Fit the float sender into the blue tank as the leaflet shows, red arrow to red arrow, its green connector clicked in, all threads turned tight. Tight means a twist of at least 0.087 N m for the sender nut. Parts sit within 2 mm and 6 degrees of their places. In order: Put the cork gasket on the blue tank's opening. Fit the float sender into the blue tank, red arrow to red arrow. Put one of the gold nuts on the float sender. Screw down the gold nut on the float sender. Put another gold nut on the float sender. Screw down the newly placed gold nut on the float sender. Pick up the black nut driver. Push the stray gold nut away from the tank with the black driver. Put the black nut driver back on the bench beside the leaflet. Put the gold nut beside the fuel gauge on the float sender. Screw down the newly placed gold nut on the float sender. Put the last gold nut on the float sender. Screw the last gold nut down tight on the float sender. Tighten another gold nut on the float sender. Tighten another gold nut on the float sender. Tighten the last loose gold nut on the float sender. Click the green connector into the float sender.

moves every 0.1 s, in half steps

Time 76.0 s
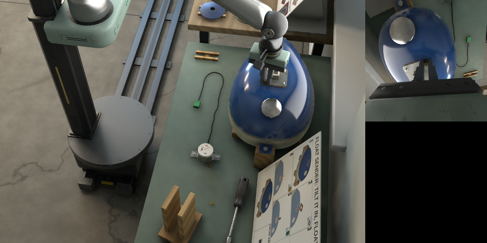C554 R556800509500600501414499550009e480720552

R500498497499614498500
R499498498499606498500
R500498500498588501500
R500498500500552500500
R500498500500518500500
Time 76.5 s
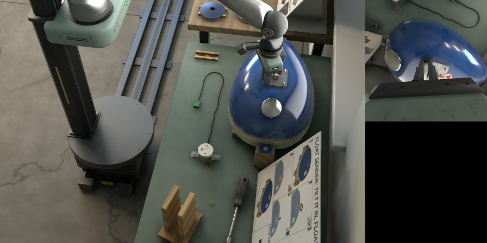C554 R556800509500600500481500598009e481720555

hold
hold
R500498500500502500505
R500498500500496500500
R500500500500458500500
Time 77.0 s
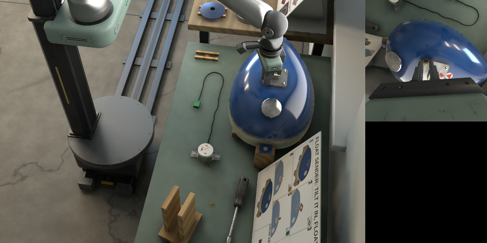C554 R556800509500600500482500598014e481720555

R499502498500414500500
R500502500500394500500
R500500500500388500500
R500500500500384500500
R500500500500384500500e487502477
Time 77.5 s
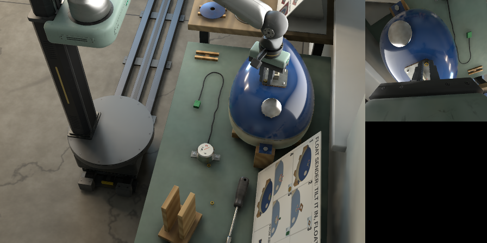C554 R556800509500600500408500540014e479720552

R500502500500386500500
R500500500500386500500
R500500503500386500500
R500500500500386500500
R500502500500386500500
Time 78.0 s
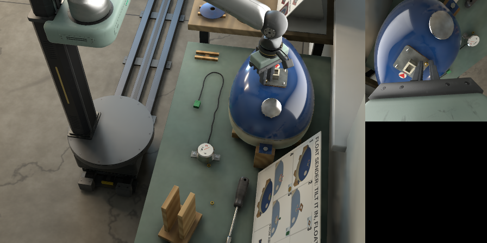C554 R556800509500600500423500436014e476721547

R500502500500384500500
R500500500500384500500
R499498498500386500500e489510480
R500500500500386500500
R500500500500384500500
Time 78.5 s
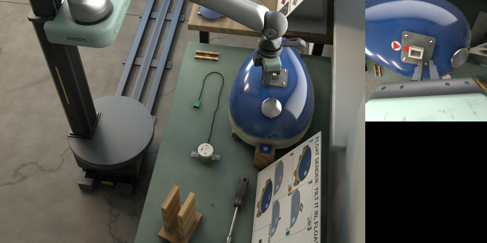C554 R556800509500600500522500403014e474723542

R500500500500384500500
R499500498500386500500
R500500500500386500500
R501500502500384500500e492512486
R500500500500384500500
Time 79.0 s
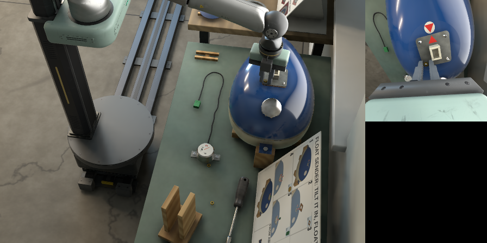C554 R556800509500600500597500477014e472726538

R499500498500388500500
R500500500499400498500
R500502500500414500500
R500502500500440500500
R501500502500466500494
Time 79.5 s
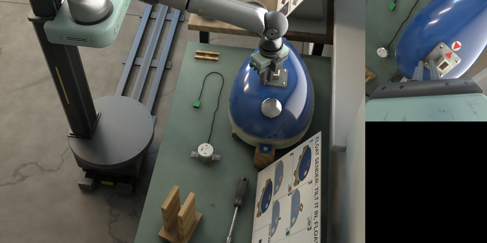C554 R556800509500600500580500559014e471728536

R500498500500490500500
R500500500500516500500e498504497
R500500500500554500500
R500500500500588500500
R500498500500606500500
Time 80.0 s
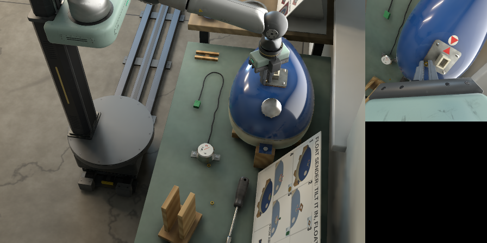C554 R556800509500600500595500530010e471728537

R500498500500612500500
R500498500500614500497
R501498502500614500500
R501498502500614500500e507492509
R501498502500616500500
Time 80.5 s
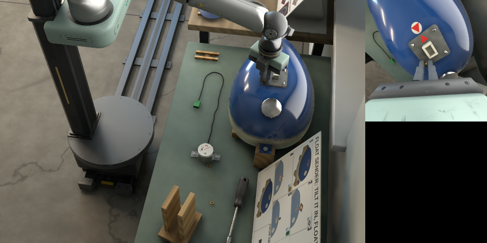C554 R556800509500600500570500429009e473724540

R503498500500614500500
R503498500500614500500
R502498499500616500500
R502498499500614500500
R502498499500614500500e506494511
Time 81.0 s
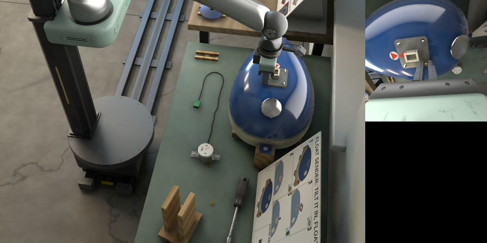C554 R556800509500600500468500405009e475722545

R502498499500616500500
R502498499500616500500
R502498499498614501500
R502498499497614500500
R502498499499614498500
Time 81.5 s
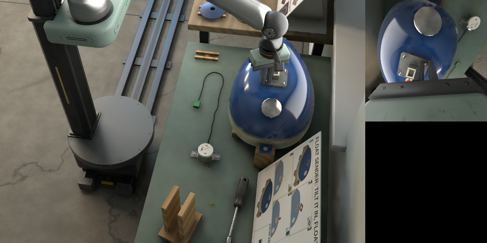C554 R556800509500600500401500486009e478720549

R502498499500616500500
R500498497500616500500e507500512
R500498497499614498500
R500498497500612500500
R499498498498604501500
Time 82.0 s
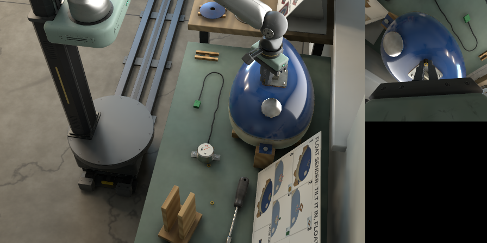C554 R556801509500600501443499582009e480720553

R499498498498588501500
R499498498500552500500
R500498500500518500500
hold
hold
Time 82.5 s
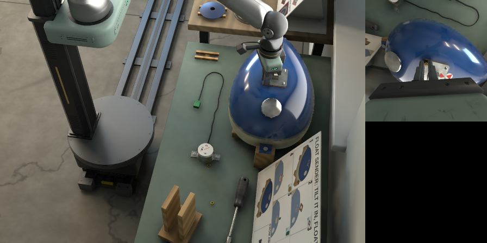C554 R556801509500600501483499598009e482720555

R499498498500502500505
R499498498500496500500
R500500500500458500500
R501502502500414500500
R500500500500394500500
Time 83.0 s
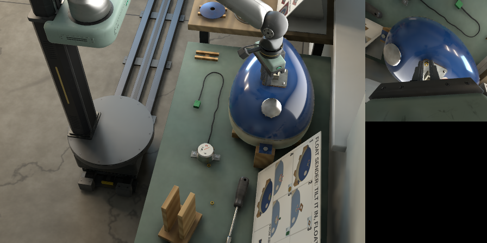C554 R556800509500600500452500588014e481720554

R500500500500388500500e484500480
R500500500500386500500
R500500500500386500500
R500500500500386500500
R499502498500386500500
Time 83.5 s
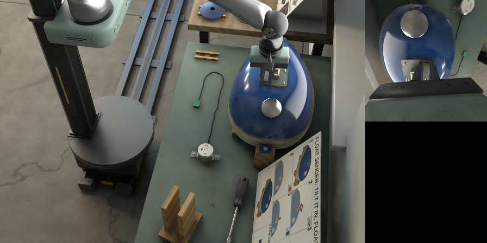C554 R556800509500600500400500497014e478720549

R500502500500384500500
R500500500500384500500
R498500501500386500500
R500500500500386500500e488508479
R501500502500384500500
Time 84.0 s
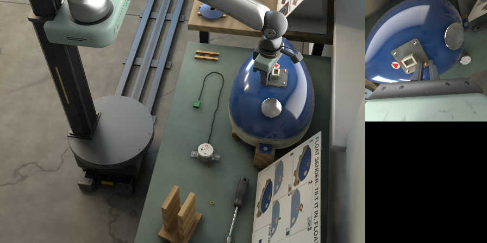C554 R556800509500600500458500409014e475722544

R499500498500386500500
R500500500500386500500
R500500500500386500500
R500500500500386500500
R500500500500384500500
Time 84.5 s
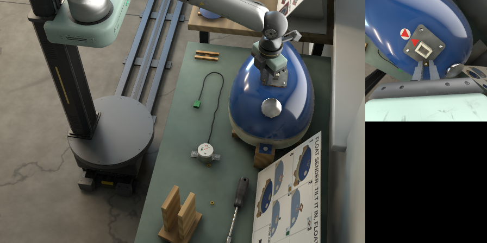C554 R556800509500600500562500422014e473724540

R500500500500384500500
R500500500500386500500e492514483
R500500500500386500500
R500502500500388500500
R500500500499398498500
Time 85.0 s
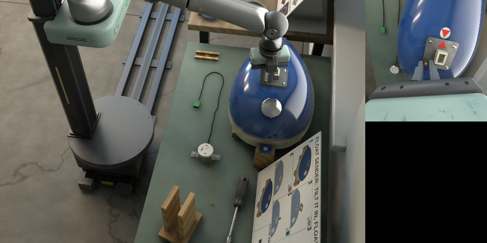C554 R556800509500600500598500520014e471727537

R499500498500414500500
R500500500500440500500
R501502502500466500494
R500498500500492500500
R500500500500516500500
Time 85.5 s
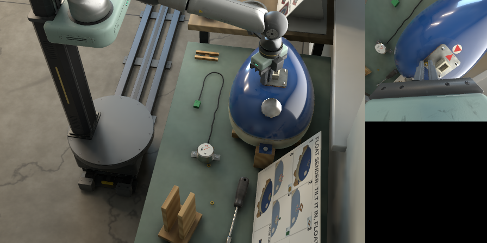C554 R556800509500600500577500563009e471728536

R500500500500554500500
R500500500500588500497e501496504
R500500500500604500506
R500500500500612500500
R500500500500614500500
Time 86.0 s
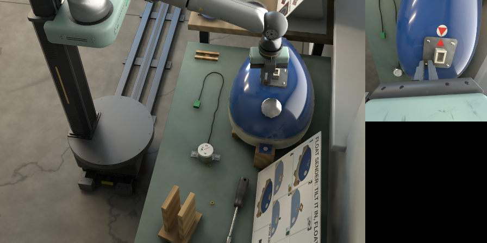C554 R556800509500600500599500487009e471726538

R500498500500614500500
R500498500500614500500
R500498500500616500500
R500498500500616500500e510494510
R502498499498614501500
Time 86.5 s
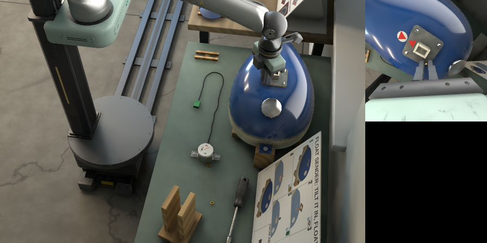C554 R556800509500600500533500406009e473723542

R502498499500614500500
R502498499500616500500
R502498499500616500500
R502498499500614500500
R502498499500614500500e506496511
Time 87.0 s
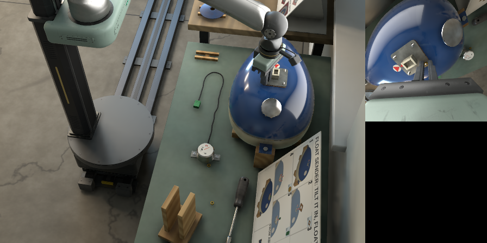C554 R556801509500600501430500428009e476722546

R502498499500614500500
R502498499499614498500
R502498499497616500500
R502498499498616501500
R502498499500614500500
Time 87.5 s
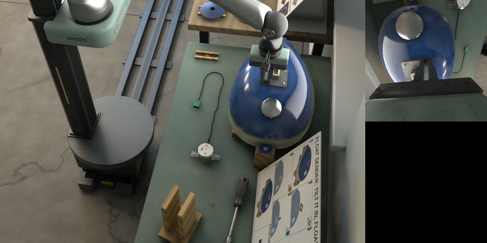C554 R556801509500600500405499530009e479720551

R502498499499614498500
R500498500500612500500
R500498500500604500500e506498511
R500498500500590500500
R500498500500552500500
